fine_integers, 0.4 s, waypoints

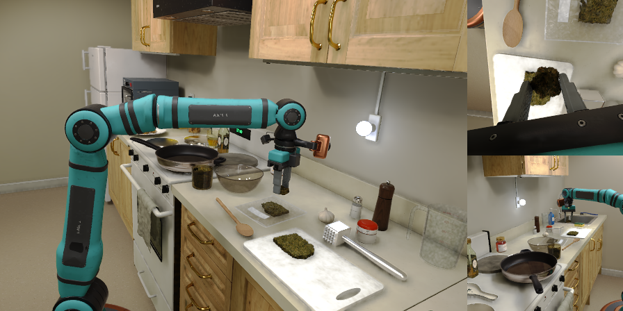R 516 -419 1071, 0 0 -100, 99 11 0, 41. Camera -278 -956 1442, 70 65 -28, 69 -72 6
51557,-41923,107087,20990,23359,-87,4093

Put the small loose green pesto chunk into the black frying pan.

54856,-25760,107246,21955,22468,3,3828
